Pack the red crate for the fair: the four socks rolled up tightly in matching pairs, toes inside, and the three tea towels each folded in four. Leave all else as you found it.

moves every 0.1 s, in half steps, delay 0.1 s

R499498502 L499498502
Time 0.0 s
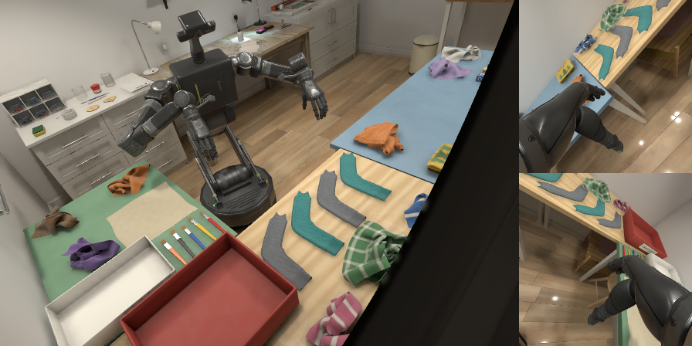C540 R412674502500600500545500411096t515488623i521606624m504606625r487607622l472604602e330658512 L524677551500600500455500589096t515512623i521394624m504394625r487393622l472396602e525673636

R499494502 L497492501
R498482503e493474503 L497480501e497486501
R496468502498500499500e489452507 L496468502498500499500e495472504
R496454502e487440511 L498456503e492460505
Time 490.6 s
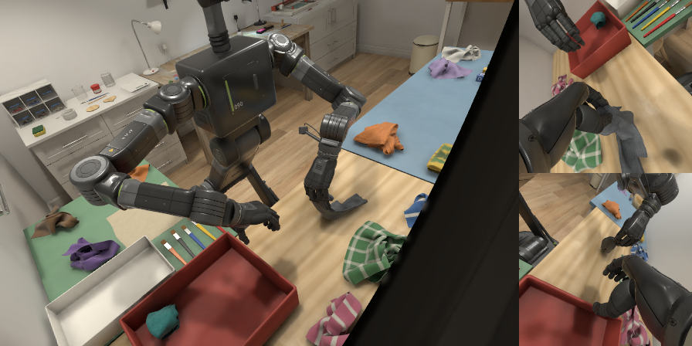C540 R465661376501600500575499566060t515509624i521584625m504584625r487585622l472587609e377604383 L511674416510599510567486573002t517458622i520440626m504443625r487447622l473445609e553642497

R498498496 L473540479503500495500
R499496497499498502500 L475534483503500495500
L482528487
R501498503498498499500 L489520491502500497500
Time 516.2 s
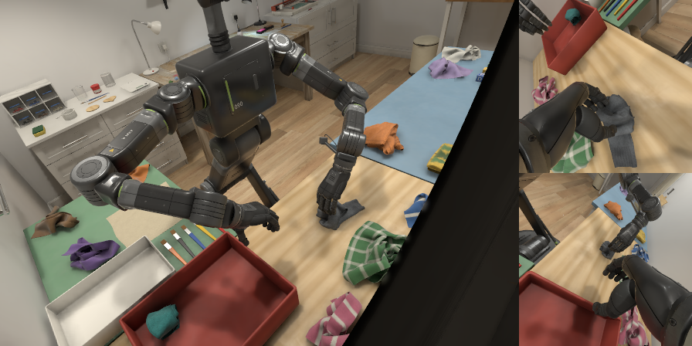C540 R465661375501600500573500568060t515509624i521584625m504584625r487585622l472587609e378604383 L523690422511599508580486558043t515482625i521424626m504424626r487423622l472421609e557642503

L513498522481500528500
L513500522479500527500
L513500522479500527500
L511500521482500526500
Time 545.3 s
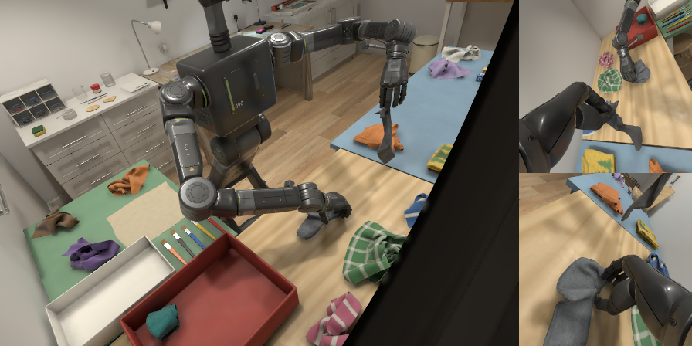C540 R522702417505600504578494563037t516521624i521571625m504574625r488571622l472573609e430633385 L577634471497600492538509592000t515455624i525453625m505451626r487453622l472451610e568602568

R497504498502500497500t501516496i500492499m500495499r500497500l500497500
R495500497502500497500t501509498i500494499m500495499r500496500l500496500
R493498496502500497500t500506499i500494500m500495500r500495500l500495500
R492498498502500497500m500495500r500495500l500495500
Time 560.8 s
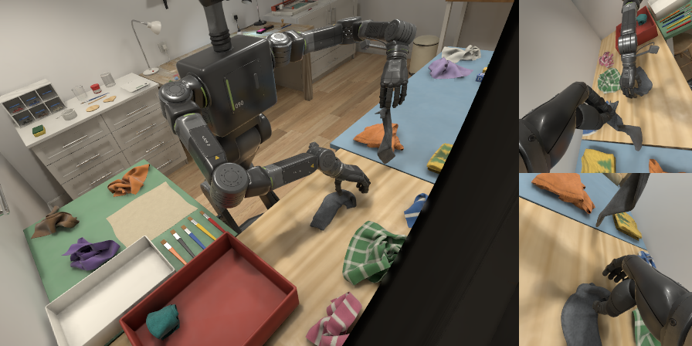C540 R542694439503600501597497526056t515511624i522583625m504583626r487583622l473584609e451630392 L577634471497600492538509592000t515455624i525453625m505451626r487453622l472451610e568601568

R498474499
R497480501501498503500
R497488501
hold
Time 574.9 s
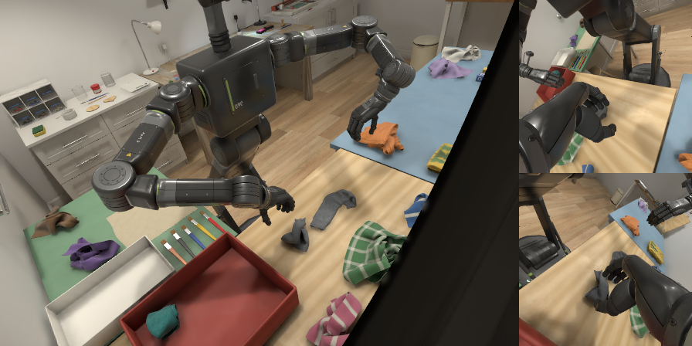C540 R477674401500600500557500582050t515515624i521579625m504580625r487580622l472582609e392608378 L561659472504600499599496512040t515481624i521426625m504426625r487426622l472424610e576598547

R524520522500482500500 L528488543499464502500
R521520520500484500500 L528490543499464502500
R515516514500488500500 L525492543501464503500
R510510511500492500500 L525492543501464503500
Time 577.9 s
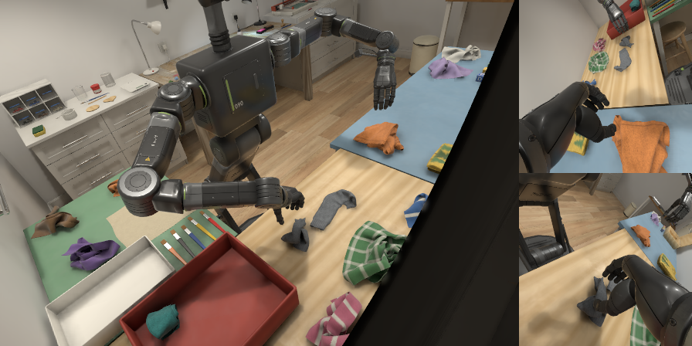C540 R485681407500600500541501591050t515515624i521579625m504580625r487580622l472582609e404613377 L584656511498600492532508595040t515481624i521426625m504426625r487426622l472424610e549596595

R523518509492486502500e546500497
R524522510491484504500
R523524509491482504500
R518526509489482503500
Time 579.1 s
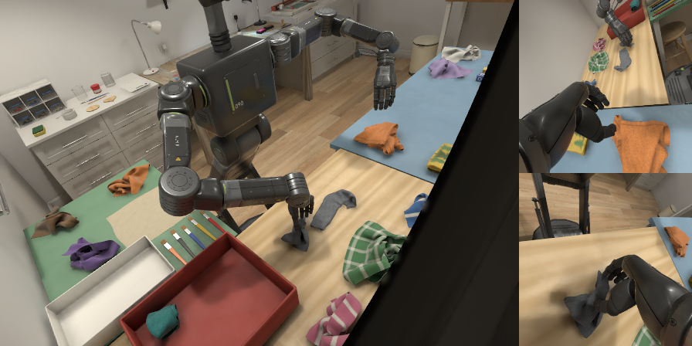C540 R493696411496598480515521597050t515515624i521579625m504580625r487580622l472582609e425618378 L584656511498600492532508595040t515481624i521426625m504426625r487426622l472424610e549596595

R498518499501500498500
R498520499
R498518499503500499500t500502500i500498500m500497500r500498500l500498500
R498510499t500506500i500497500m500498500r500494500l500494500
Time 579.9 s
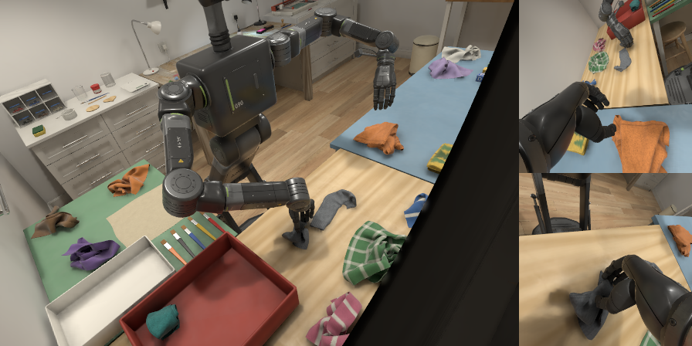C540 R494701411497598480515520597034t516525624i521573625m504575624r487574622l472576609e425621379 L584656511498600492532508595040t515481624i521426625m504426625r487426622l472424610e549596595

R497506493497500501500t500508498i500493499m500495500r500494500l500494500
R497504493m500496500r500494500l500494500
R496504495497500501500t500504499i500496499m500497500r500495500l500495500
R497504493t500505499i500496499m500497500r500496500l500496500
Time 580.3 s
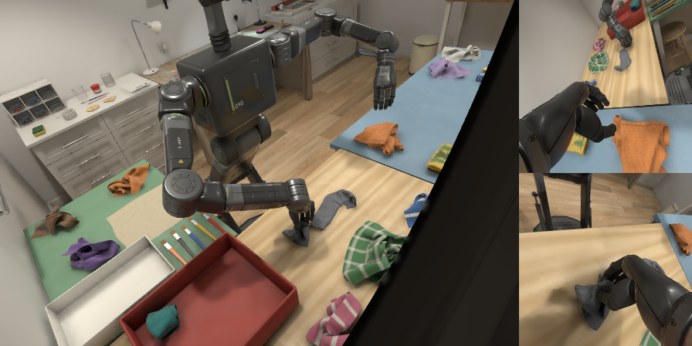C540 R493702410497598479515521597014t516537621i521564624m504567624r487568622l472569609e425621379 L584656511498600492532508595040t515481624i521426625m504426625r487426622l472424610e549596595

R497504493497500501500r500497500
R497504493t500505499i500497500m500498501l500498500
R497504493497500501500t500505499i500497500m500498501r500498500l500498500
Ri500496500r500498500l500498500
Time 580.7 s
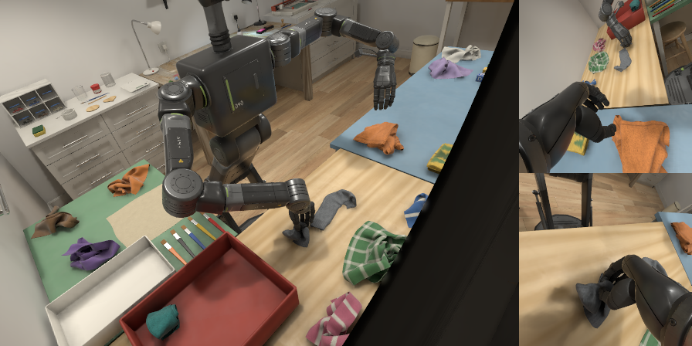C540 R493702409497597477515523596008t516539621i521561623m504564623r487563622l472565609e425621379 L584656511498600492532508595040t515481624i521426625m504426625r487426622l472424610e549596595

Rt500505498i500496499m500497500r500497500l500498500
Rt500506498i500495499l500498500
Rm500497500r500498500l500498500
R496504495502500501500
Ri500495499r500498500l500498500
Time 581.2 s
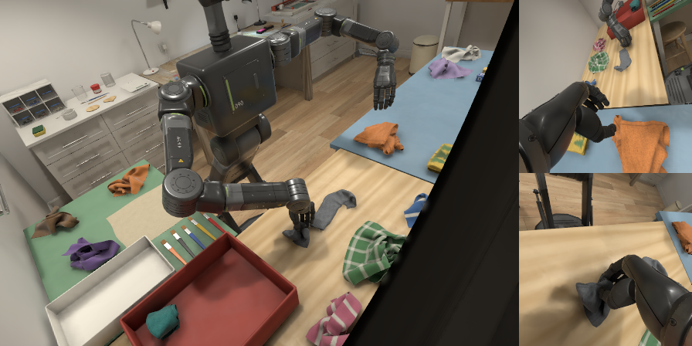C540 R493702409497597477515524596005t516541621i521560624m504562624r487560622l472562609e425620379 L584656511498600492532508595040t515481624i521426625m504426625r487426622l472424610e549596595

R496504495504500500500t500507498m500498500
R497502493510500499500
R497502493515500498500i499495499m500497500r500499500
R497502493513500498500r500499500l501499500
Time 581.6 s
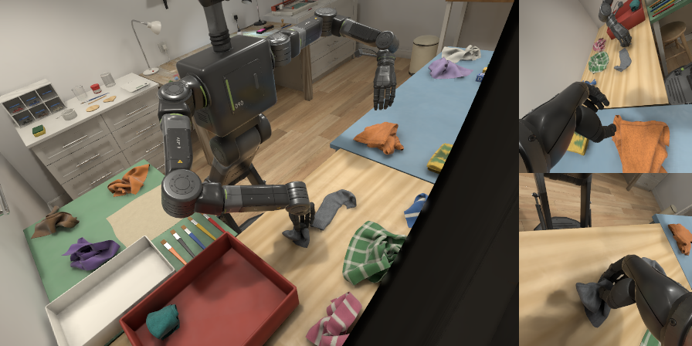C540 R493702408498598482515518597005t516541621i521560624m504562624r487559622l472560609e425621379 L584656511498600492532508595040t515481624i521426625m504426625r487426622l472424610e549596595

Rt500508498i499494498r500498500e500498500
Rm501496499l500498500 Le501506503
Ri500493498
R497498498503500499500t501508497r500499499
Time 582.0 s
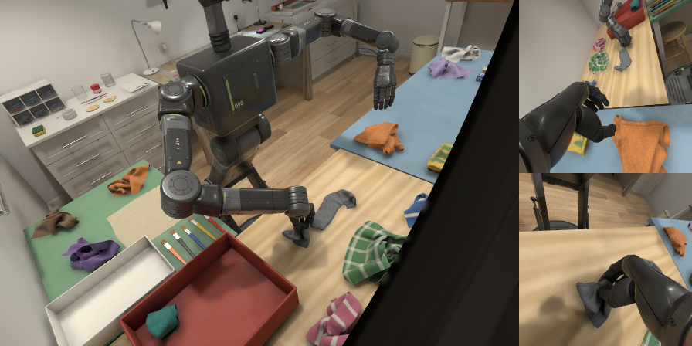C540 R493702408498599486515514598004t516541622i520560624m504561625r487557622l472559609e424621379 L584656511498600492532508595040t515481624i521426625m504426625r487426622l472424610e549597595

R498494496505500499500t501509497
R498492496507500500500i500492498m500496499r500499500l500499500
R498486496509500501500r500499500
R499480497510500499500m500495498
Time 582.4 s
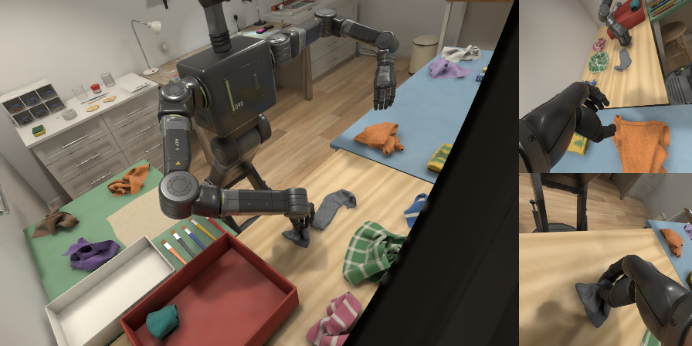C540 R493700408498599490515510598004t516541622i521559625m504561625r487556622l472558609e423622379 L584656511498600492532508595040t515481624i521426625m504426625r487426622l472424610e548597595

R498472499511500497500t500510496i499492497r500498500l500499500
R497466498511500497500m500495498
R498462496511500497500
R499474497507500500500
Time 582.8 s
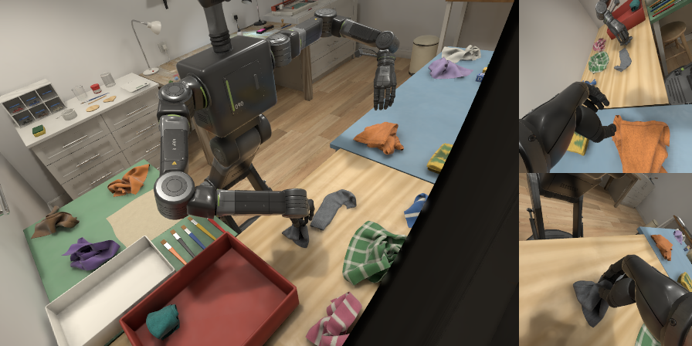C540 R493694408500600498515502599003t516541622i521559625m504560625r487555622l472557609e421621378 L584656511498600492532508595040t515481624i521426625m504426625r487426622l472424610e548597595

hold
hold
hold
hold
R494488494500504500500
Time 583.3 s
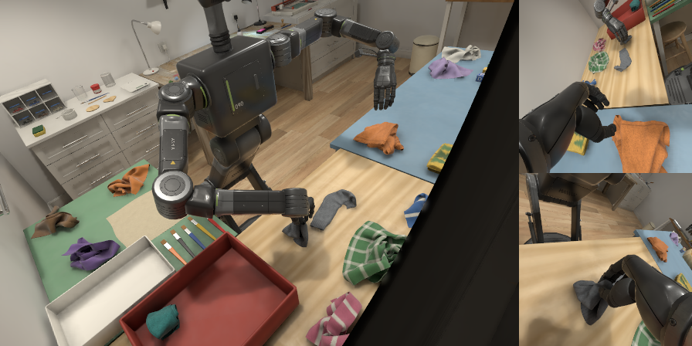C540 R493692408500600500515500599003t516541622i521559625m504560625r487554622l472557609e420620378 L584656511498600492532508595040t515481624i521426625m504426625r487426622l472424610e548597595

R492476490500508500500e484482495
R490464485501512498500e476474493
R490456482501516498500
R488446481500518500500
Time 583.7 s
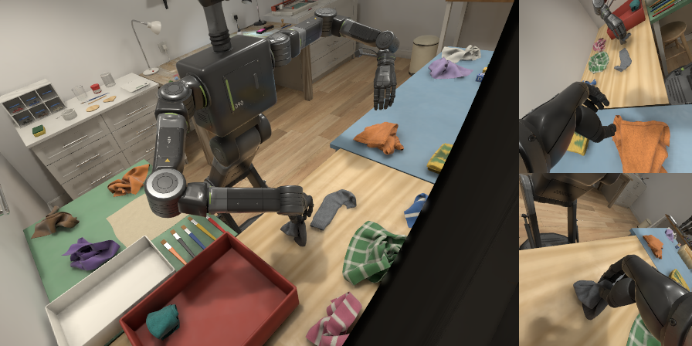C540 R492687406500600500522500598003t516541622i521559625m504560625r487554622l472557609e417617377 L584656511498600492532508595040t515481624i521426625m504426625r487426622l472424610e549597595

R490442482500518500500
R491440483500520500500
R494442487502520501500
R497440489502520501500
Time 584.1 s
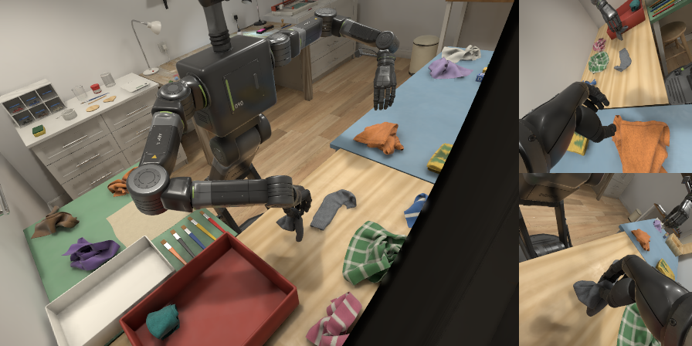C540 R490674402500600500536500593003t515541622i521559625m504560625r487554622l472557609e410612376 L584656511498600492532508595040t515481624i521426625m504426625r487426622l472424610e549597595

R500440493500520500500e483468497
R501440494500522500500
R502442497500522500500
R504440498500522500500
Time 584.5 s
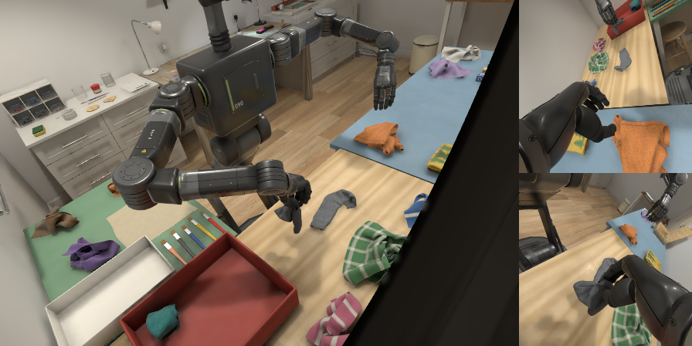C540 R490662401500600500550500587003t515541622i521559625m504560625r487555622l472557609e405605375 L584656511498600492532508595040t515481624i521426625m504426625r487426622l472424610e549597595

R505440499500522500500
R507440500501522498500
R508440502501522498500
R507444504500520500500e496470500
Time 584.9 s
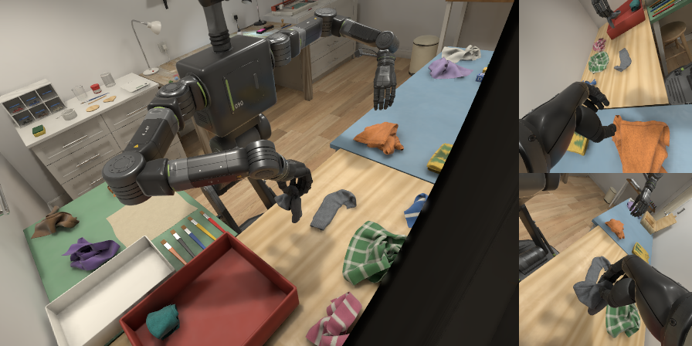C540 R492649401500600500563500578003t515541622i521559625m504560625r487555622l472557609e402601375 L584656511498600492532508595040t515481624i521426625m504426625r487426622l472424610e549597595

R509450505500518500500e500470500
R507460504500514500500
R505470503500510500500
R502486501
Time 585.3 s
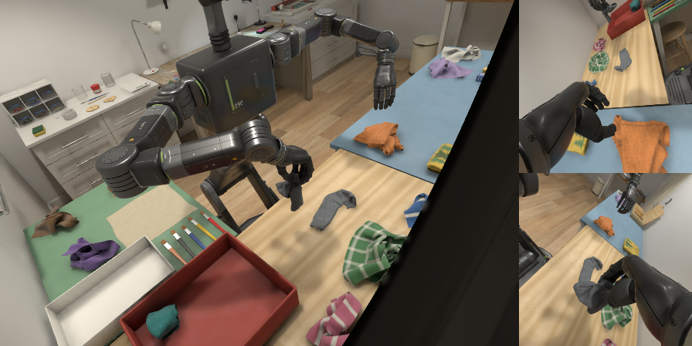C540 R494640402500600500572500569003t515541622i521559625m504560625r487555622l472557609e402595375 L584656511498600492532508595040t515481624i521426625m504426625r487426622l472424610e549596595

hold
hold
hold
L490494485498496503500t500501500i500499500m500498500r500498500l500498500
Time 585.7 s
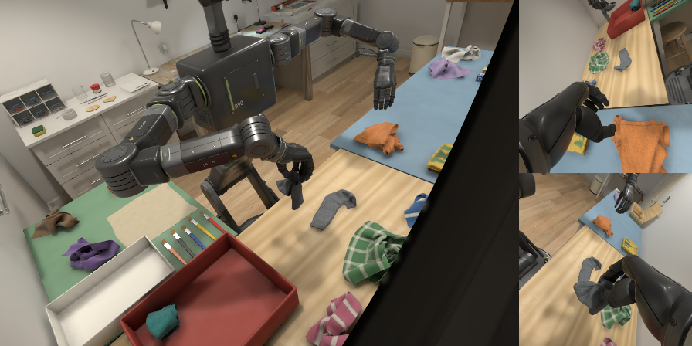C540 R494639402500600500573500569003t515541622i521559625m504560625r487555622l472557609e402594375 L584656511498600492532508595040t515481624i521426625m504426625r487426622l472424610e549597595

L482492468496492507500t500503500i500497500m500496500r500497500l500497500
L472490450493486512500r500497500
L463486441491482515500
L458484430490480517500
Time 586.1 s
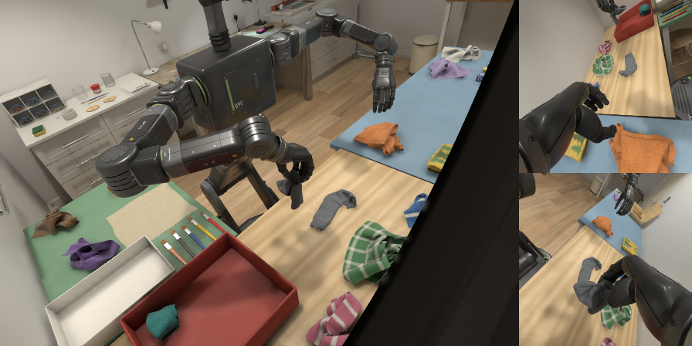C540 R494639402500600500573500569003t515541622i521559625m504560625r487555622l472557609e402594375 L580654503492599488524514596045t515483624i521423625m504423625r487423622l472421610e550596594

R498498499500502500500 L454484426490478517500
L452486424490478517500
L451488426489478519500
L451488426489478519500
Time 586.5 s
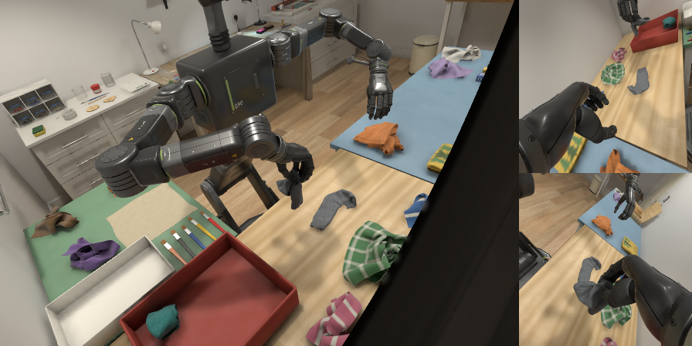C540 R494639402500600500573500568003t515541622i521559625m504560625r487555622l472557609e402594375 L570651487482596479506522597046t515484624i521423625m504422625r487422622l472421610e553597591

L450488428489476519500
L448490427490476520500
L449492430491478518500
L454494437491480515500
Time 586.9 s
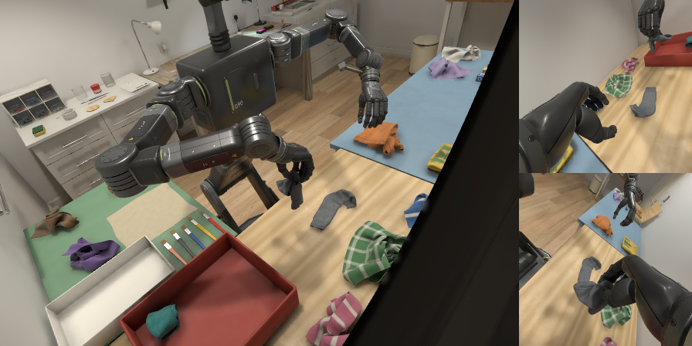C540 R494639402500600500573500568003t515541622i521559625m504560625r487555622l472557609e402594375 L559649471473591468486529595046t515484624i521423625m504422625r487422622l472421610e558598585

L458494446491482515500
L460496450491482515500
L457498451492484516500
L455498450494484517500
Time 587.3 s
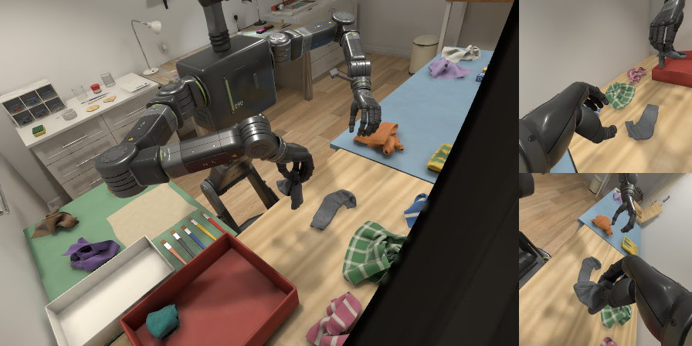C540 R494639402500600500573500568003t515541622i521559625m504560625r487555622l472557609e402594375 L550649459468585459471532590046t515484624i521423625m504422625r487422622l472421610e563600578

L452498443493484519500
L448498436493484524500
L442498433494484529500
L442500433493484531500
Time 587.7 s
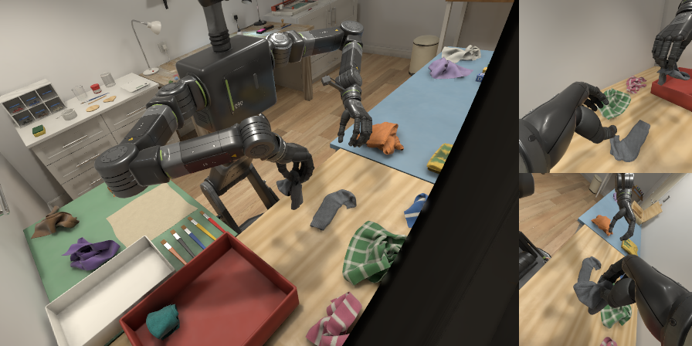C540 R494639402500600500573500568003t515541622i521559625m504560625r487555622l472557609e402594375 L539648446459577452456530585046t515484624i521423625m504422625r487422622l472421610e568607567

L440500433493484531500
L440500436494484529500
L439500435494484529500
L439502435494484529500
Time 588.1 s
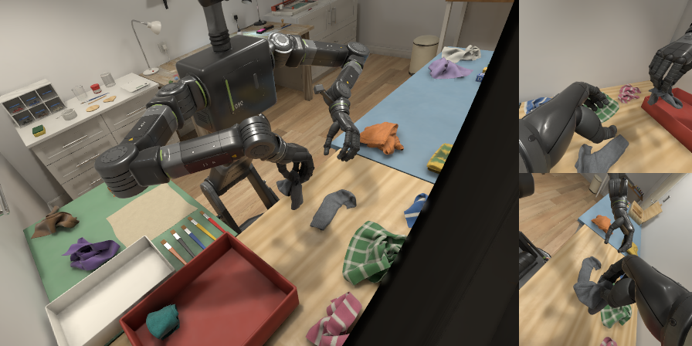C540 R494639402500600500573500568003t515541622i521559625m504560625r487555622l472557609e402594375 L526648432449565443441522578046t515484624i521423625m504422625r487422622l472421610e570623552

L439502435494484529500e470582419
L439502438494484529500e461578421
L441500439493486526500e453574423
L441502439493486526500e445572425
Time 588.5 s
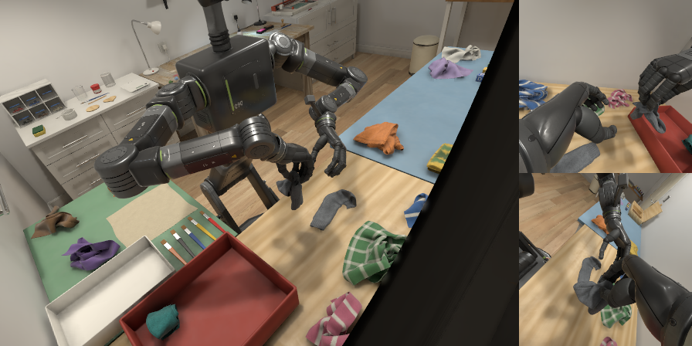C540 R494639402500600500573500568003t515541622i521559625m504560625r487555622l472557609e402594375 L513648417443550435429511570046t515484624i521423625m504422625r487422622l472421610e564640534

L442508437496490519500
L444518438498496508500
L449526441
L455534450e454526449
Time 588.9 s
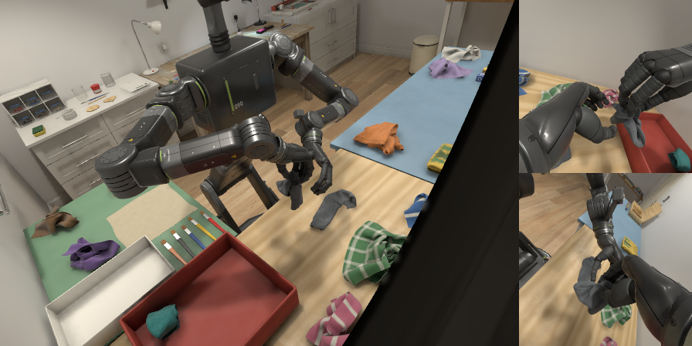C540 R494639402500600500573500568003t515541622i521559625m504560625r487555622l472557609e402594375 L501651403442542430425504566046t515484624i521423625m504422625r487422622l472421610e552653518

L464532459e463518461
L474524470e470514473
L484514484e480510483
Le492504493
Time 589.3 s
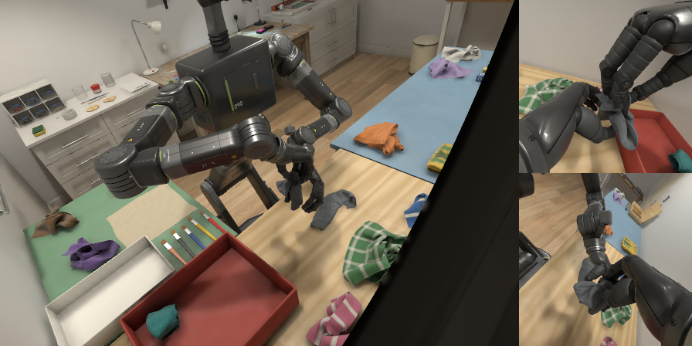C540 R494639402500600500573500568003t515541622i521559625m504560625r487555622l472557609e402594375 L494657394442542430425505566046t515484624i521423625m504422625r487422622l472421610e544658510

hold
hold
R501498503
L499498502
Lt500497500i500503500m500503500r500503500l500502500
